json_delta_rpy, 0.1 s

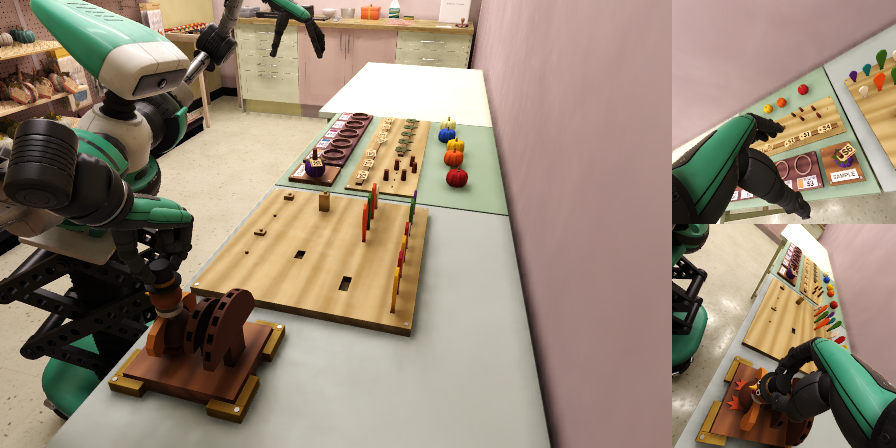R 375 -493 151, 0 1 -100, 42 91 1, 22, tips 15 29 124, 24 65 125, 7 66 125, -10 43 56, -22 42 51. L 520 196 312, 0 0 -100, -100 0 0, 96, tips 15 12 123, 21 -106 124, 4 -106 125, -13 -107 122, -28 -104 102. Base. Camera 600 -957 502, 2 86 -52, 100 -1 2

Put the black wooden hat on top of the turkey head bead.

{"right": {"position": {"x": -0.3, "y": -0.5, "z": -0.1}, "rotation": {"roll": 0.0, "pitch": 0.3, "yaw": -5.7}, "grip": 0.07}}
